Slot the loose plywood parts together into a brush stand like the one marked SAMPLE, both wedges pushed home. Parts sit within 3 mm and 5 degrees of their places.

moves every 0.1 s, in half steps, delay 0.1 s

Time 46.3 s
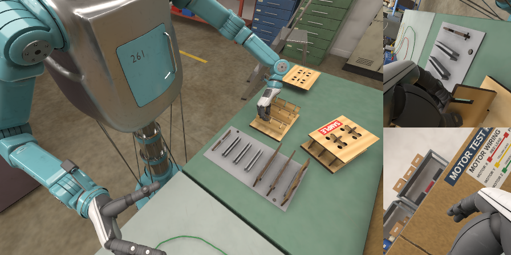C548 R486589279598484514514504401096t515488623i521606624m504606625e376592336 L589657408526592472576498565001t517462624i522446625m504447625e545575465

hold
hold
hold
L500504500
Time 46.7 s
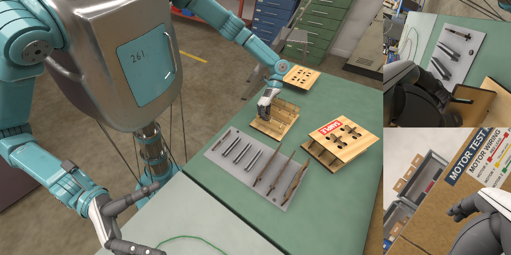C548 R486589279598484514514504401096t515488623i521606624m504606625e376592336 L589657408525592471576500565001t517462624i522446625m504447625e545576464

L500506500
L500508500
L500508500t499488496i499506498m500504498
Lt500496499i499502499m500501499
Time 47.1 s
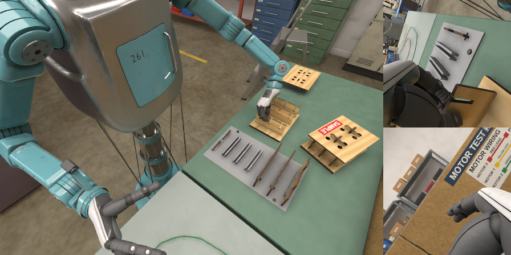C548 R485589279598484514514504401096t515488623i521606624m504606625e376592336 L589659408525592471576500565001t516462624i522446625m504447625e545576463

Lt500501500i500499500m500499500
Lt500501500m500499500
Lt500502500i501498500m500498500
Lt500502500i500498500m500498500
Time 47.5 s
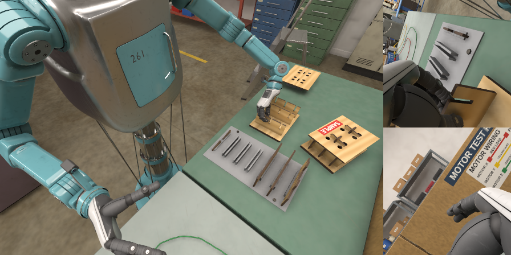C548 R485589279598484514515504401096t515488623i521606624m504606625e376592336 L589659408525592471576500565004t516464625i522444625m504445625e545577462

Lt500505500i500494500m500493500
Lm500493500
Lt499503500
Li499498500
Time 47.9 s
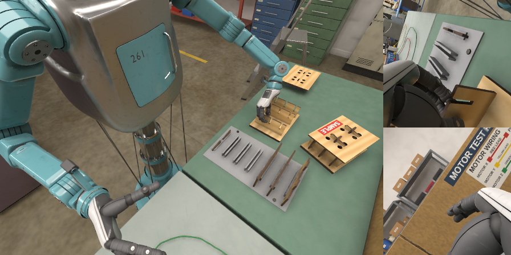C548 R485589279598484514515504401096t515488623i521606624m504606625e376592336 L589659408525592471576500565015t516468625i522439625m504439625e545577462

hold
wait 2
L498488505
L495470509
L495438509e508462557
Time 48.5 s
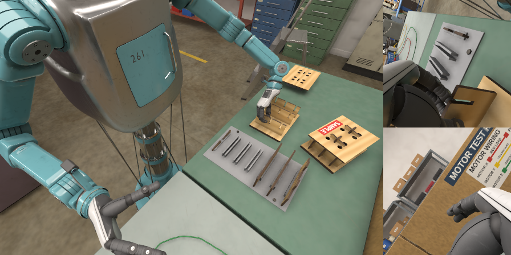C548 R486589279598484514514504401096t515488623i521606624m504606625e376592336 L589658408525592471576500565017t515469625i521437625m504437625e544576464

L493412505
L492402497498492501500
L489410483497482499500
L482444464493464494500
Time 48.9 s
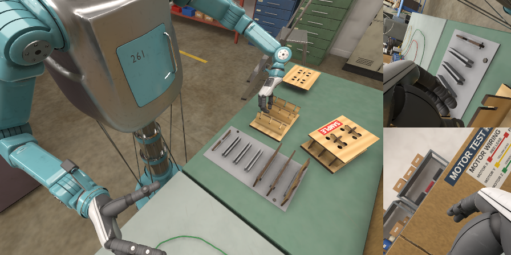C548 R486589279598484514515504401096t515488623i521606624m504606625e376592336 L587642409526592471574500567017t515469625i521437625m504437625e545567477

L476478449490450491500
L475496452491450493500
L481500458491458495500e500488511
L485502461491462495500
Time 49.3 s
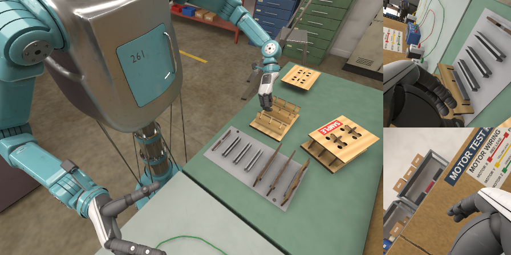C548 R485589279598484514515504401096t515488623i521606624m504606625e376592335 L584634401539589478550500586017t515469625i521437625m504437625e543563485

L485502463492464497500
L484500459491464499500
L486500458491464499500
L490500459493464498500
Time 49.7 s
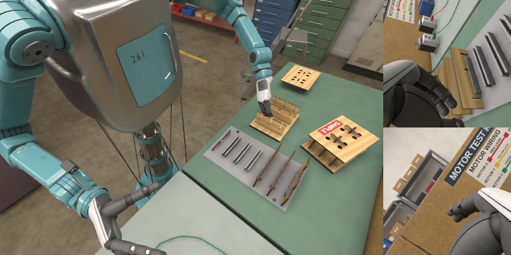C548 R486589279598484514515504401096t515488623i521606624m504606625e376593336 L581635393546587484526504597017t515469625i521437625m504437625e543564484

L493500449496456500500
L497500432494442502500
L498498419495432504500
L500498412497430508500
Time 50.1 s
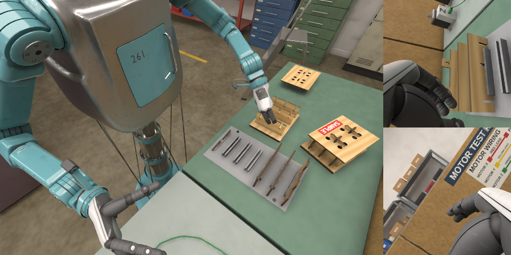C548 R485589279598484514514504401096t515488623i521606624m504606625e376593336 L579635384549587494500508600017t515469625i521437625m504437625e536580476

L502500407501430508500
L505500403504432511500
L504506406507438512500
L505514414509448512500
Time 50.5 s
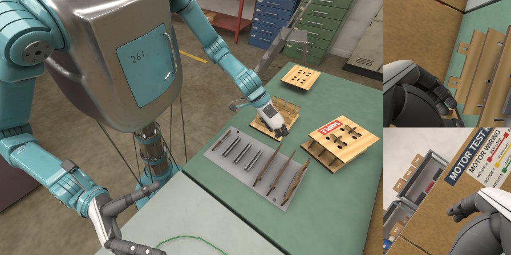C548 R485589279598484514514504401096t515488623i521606624m504606625e376593336 L579635364539590518446506584017t515469625i521437625m504437625e529595446

L502536441507466508500
L500560474503484503500
L499564496
L498548501
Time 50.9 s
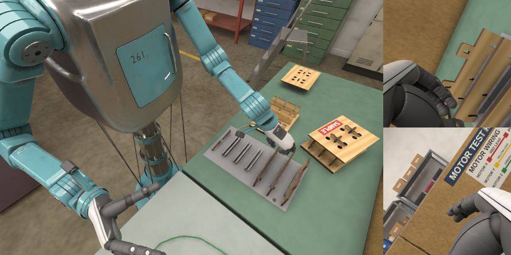C548 R485589279598484514514504401096t515488623i521606624m504606625e376593336 L579642352526591531425499566017t515469625i521437625m504437625e525592422

L500528500
L500512500
hold
hold
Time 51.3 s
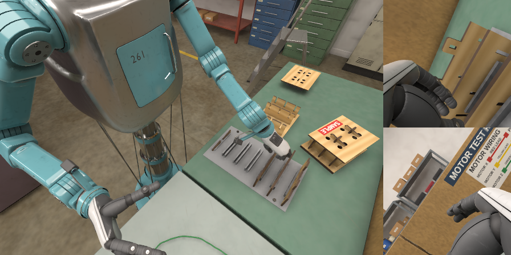C548 R485589279598484514514504401096t515488623i521606624m504606625e376593336 L579649352526591531425499566017t515469625i521437625m504437625e523593421

hold
L503508501
L506518504
L507528508
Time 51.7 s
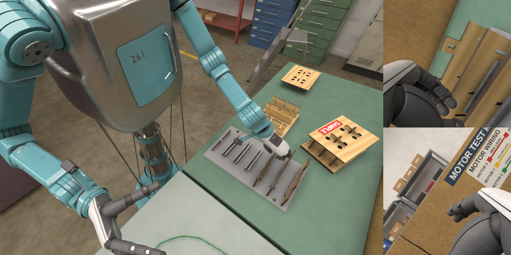C548 R485589279598484514515504401096t515488623i521606624m504606625e376593336 L580650352526591531425499566017t515469625i521437625m504437625e523593421

L509532512499500498500
L509532512
L508530510
L507524508
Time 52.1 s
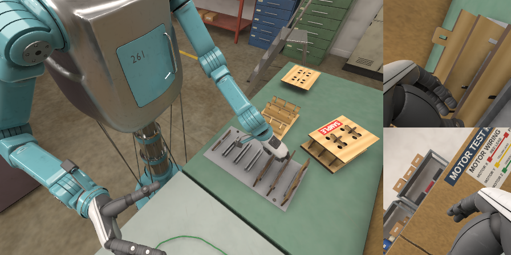C548 R485589279598484514515504401096t515488623i521606624m504606625e376593336 L581657355527591531425500566017t515469625i521437625m504437625e523593421

L507520506
hold
hold
hold
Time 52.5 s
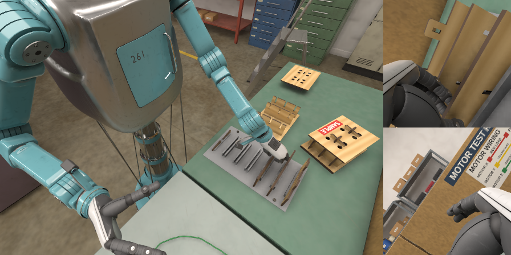C548 R485589279598484514515504401096t515488623i521606624m504606625e376593336 L583660356527591531425500566017t515469625i521437625m504437625e523593420

Lt500494500i500503501m500505500
hold
Lt500494500i500505500m500505500
Lt500495500i500507500m500505500
Lt500495500i500506500m500505500
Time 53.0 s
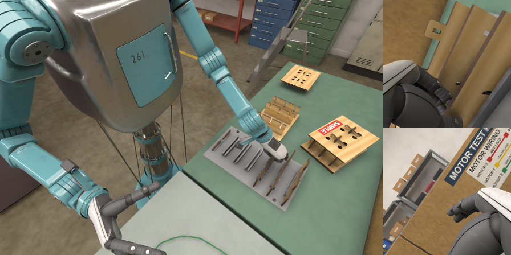C548 R485589279598484514515504401096t515488623i521606624m504606625e376593336 L583660356527591531425500566009t515464625i521440626m504441625e523593420

Lt500499500i500506500m500501500
Lt500496498i500503498m500501499
Lt501492497i500504498m500502499
Lt501488496i500505497m500503498
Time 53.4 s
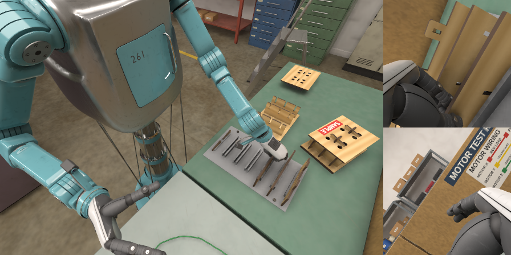C548 R485589279598484514515504401096t515488623i521606624m504606625e376593336 L582660355527591531425500566003t515463625i521445626m504444626e523593420

Li499506498
L500500500
hold
hold
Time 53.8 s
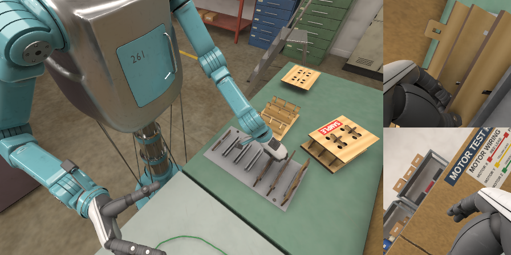C548 R485589279598484514515504401096t515488623i521606624m504606625e376593336 L583660356527591531425500566002t515461624i521445626m504444625e523593420

L500490500
L500478500
L500456500
L500434500
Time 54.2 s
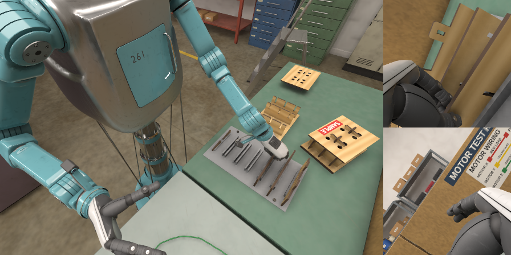C548 R485589279598484514515504401096t515488623i521606624m504606625e376593336 L582657356527591531425500566002t515461624i521445626m504444625e523593421

L500410500
L500394500
L502398499e523486510
L502412499e523482504
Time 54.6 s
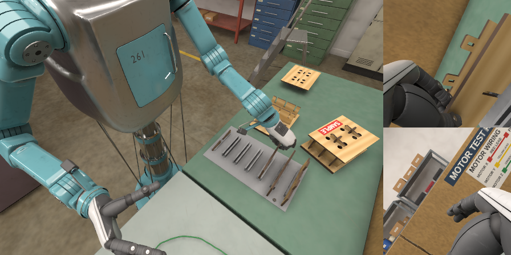C548 R485589279598484514515504401096t515488623i521606624m504606625e376593336 L582637356527591530425501566002t515461624i521445626m504444625e526593426

L500440500
L500462500
L500482500
hold
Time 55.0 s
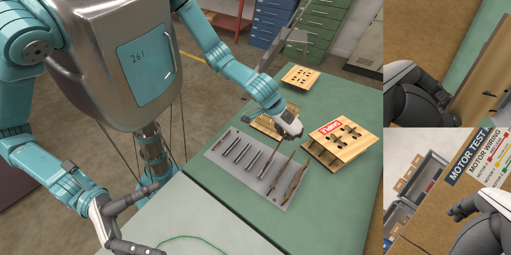C548 R485589279598484514515504401096t515488623i521606624m504606625e376592336 L582626356527591531425500566002t515461624i521445626m504444625e529590426

hold
hold
L500500500 B500502498
B498507490
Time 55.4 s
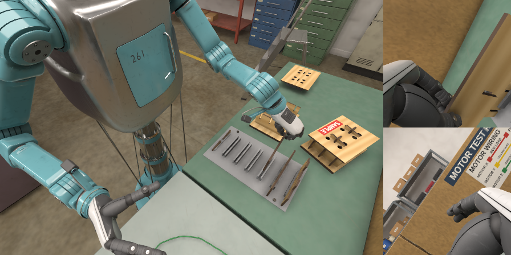C548 R485589279598484514514504401096t515488623i521606624m504606625e376592336 L582626356527591531425500566002t515461624i521445626m504444625e529590426

B496514480
B494521469
B493528459
B492534450
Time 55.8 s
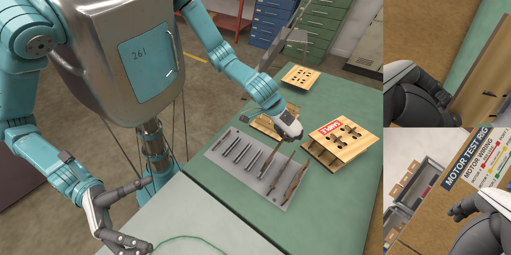C548 R479589283599484507507504400096t515488623i521606624m504606625e374592345 L581626353529591529430500571002t515461624i521445626m504444625e532590427

B491540443
B490545436
B490548430
B490551426
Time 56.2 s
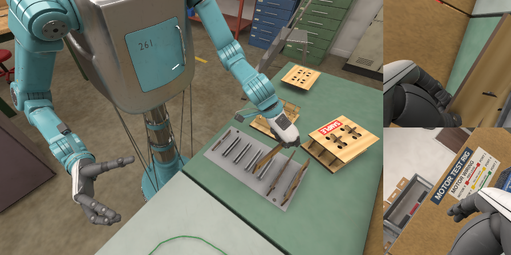C548 R464589297598484489489504401096t515488623i521606624m504606625e372592375 L577626347534591523444500583002t515461624i521445626m504444625e542590428

B489553423
Lt500491497i500507497m501503499 B489554422
B489554422
B489553423
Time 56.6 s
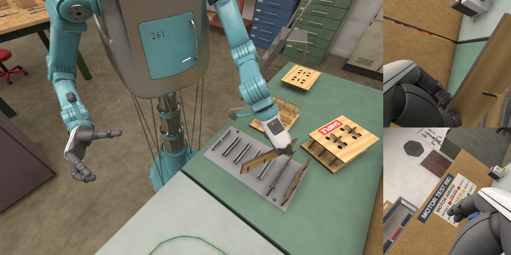C548 R449589318593484466466504406096t515488623i521606624m504606625e378592415 L571626340539591514465500594002t515461624i521445626m504444625e555590427

B489551426
B490547431
B491543437
B492539444
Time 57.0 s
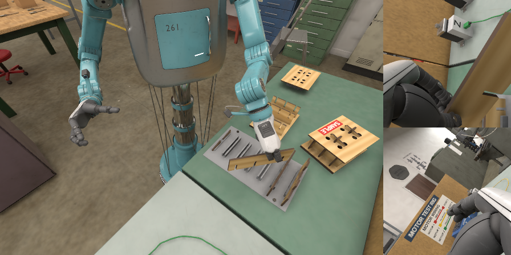C548 R440589341583484446446504416096t515488623i521606624m504606625e392592452 L563626335541591505487500599002t515461624i521445625m505444625e568590423

B492533451
B493527460
B495520471
B497513481
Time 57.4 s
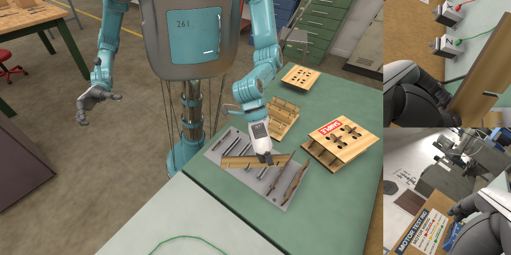C548 R437589356575484435435504424096t515488623i521606624m504606625e406592474 L558626333541591500501500600002t515461624i521445625m505444625e575590419

B498506491
hold
hold
hold
